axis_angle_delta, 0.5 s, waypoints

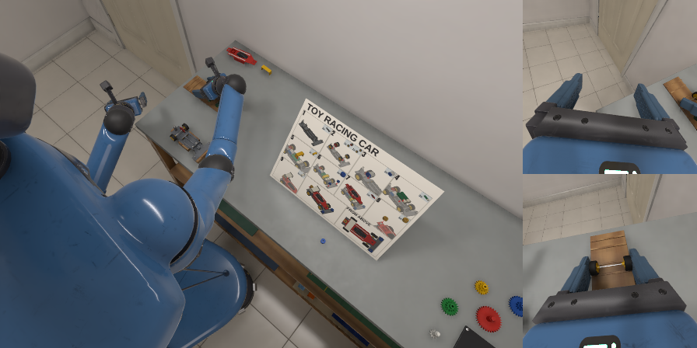R 653 168 25, 17 77 -61, 98 -21 0, 69. L 438 319 100, 58 58 -57, 71 -71 0, 94. Base. Camera 35 -433 1002, 37 22 -90, 47 -88 -2

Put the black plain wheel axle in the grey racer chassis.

right position: -0.1 0.0 1.3; rotation: -0.59 -0.21 0.78 0.1; gripper: 5.9
left position: 0.0 0.0 0.0
base: 0.0 0.0 0.0
